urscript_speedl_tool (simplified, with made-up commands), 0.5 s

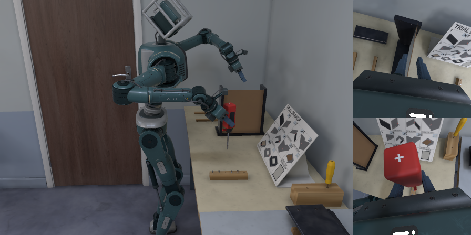R 223 522 1274, 66 69 31, 42 0 -91, 42. L 392 467 1808, 52 85 1, 2 -1 -100, 26. Base. Camera 829, 0 36 93, 100 1 0

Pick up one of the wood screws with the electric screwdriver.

right: speedl(in_tool([-0.111, -0.001, 0.069, -0.07, 0.01, 0.07]), a=5)
right: rq_move(181)
left: speedl(in_tool([0.000, 0.000, 0.000, 0.00, 0.00, 0.00]), a=5)
left: rq_move(196)
set_base([0.000, 0.000, 0.000])
